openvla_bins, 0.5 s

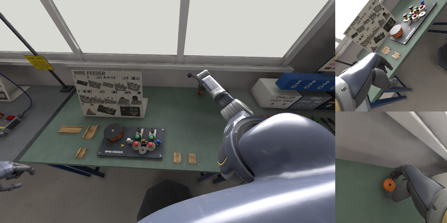R 265 -161 903, 0 62 79, 54 -66 52, 34, tips 15 23 124, 24 72 125, 7 71 125, -10 40 61, -21 40 55. L -554 262 433, 1 61 79, -43 72 -55, 17, tips 15 -24 125, 16 -69 126, 7 -43 74, -10 -41 66, -22 -39 59. Base. Head -26 52. Camera 634, 0 -62 -78

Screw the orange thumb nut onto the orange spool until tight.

156 110 63 128 128 128 51 128 128 128 128 128 128 128 128 128 128 129 126 128 129 126 128 128 128 128 128 128 43 128 128 128 128 128 128 128 128 128 128 128 128 128 128 128 128 128 128 128 128
